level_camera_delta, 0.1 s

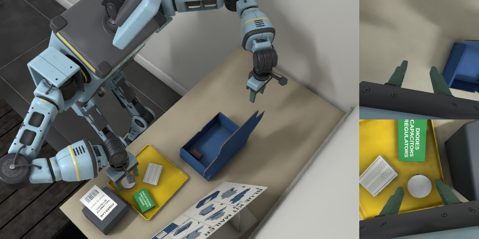R -154 1297 509, 13 98 -12, -69 0 -73, 71. L 350 1180 836, 7 100 -5, -68 1 -73, 50. Base. Camera 1330, 3 86 52, 100 -3 0

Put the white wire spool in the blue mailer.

R500512500500500500497 L500499500500500500500
